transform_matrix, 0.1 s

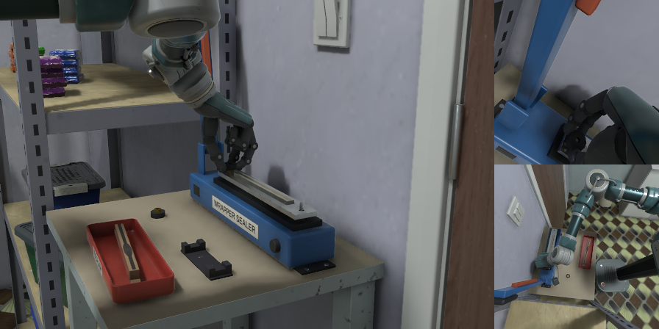R 632 34 89, 0 1 -100, 100 -7 0, 14, tips 8 34 122, 26 59 125, 6 67 124, -10 42 56, -22 42 51. Base. Camera 115 -816 350, 53 81 -26, 83 -55 -1
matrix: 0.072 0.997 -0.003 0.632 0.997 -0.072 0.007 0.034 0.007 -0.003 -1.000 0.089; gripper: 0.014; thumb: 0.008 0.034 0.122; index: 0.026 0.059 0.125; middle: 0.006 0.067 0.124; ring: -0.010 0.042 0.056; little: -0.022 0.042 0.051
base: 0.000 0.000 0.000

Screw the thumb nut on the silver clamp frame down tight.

matrix: -0.012 1.000 -0.004 0.632 1.000 0.012 0.006 0.034 0.006 -0.004 -1.000 0.090; gripper: 0.000; thumb: 0.022 0.056 0.114; index: 0.022 0.049 0.121; middle: 0.006 0.053 0.119; ring: -0.011 0.043 0.056
base: 0.000 0.000 -0.003
